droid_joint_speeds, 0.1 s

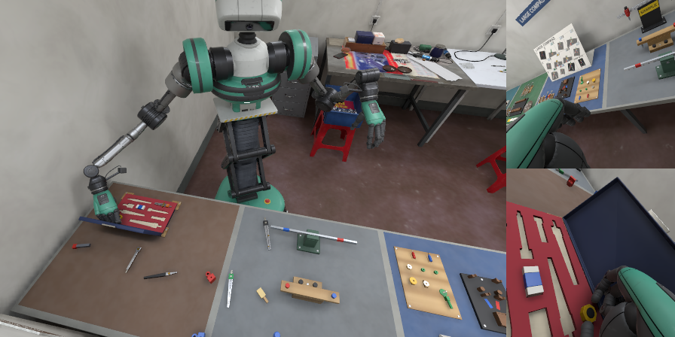R joints -12 42 40 59 84 -63 -80, 298 -650 793, 11 -2 -99, 96 24 10, 15, tips 17 25 106, 17 68 108, 6 43 74, -10 40 65, -22 40 58. L joints 6 38 23 132 45 -102 11, 397 358 1086, 1 0 -100, -100 0 -1, 96, tips 15 12 123, 21 -106 124, 4 -106 125, -13 -107 122, -28 -104 102. Torso joints 342. Base. Camera 922 -274 1659, -63 22 -74, 30 95 2

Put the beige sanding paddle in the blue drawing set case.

[-0.31, -0.04, 0.10, 0.59, -0.15, 0.04, 0.42, 0.84, 0.000, 0.000, 0.000, 0.000, 0.000, 0.000, 0.000, 0.000, 0.000, 0.000, 0.000, 0.000, 0.000, 0.000, 0.000, -0.01, 0.00, 0.01, 0.00, 0.00, 0.00, -0.01, 0.00, 0.000, 0.000, 0.000, 0.000, 0.000, 0.000, 0.000, 0.000, 0.000, 0.000, 0.000, 0.000, 0.000, 0.000, 0.000, 0.000, 0.000, 0.000, 0.00]
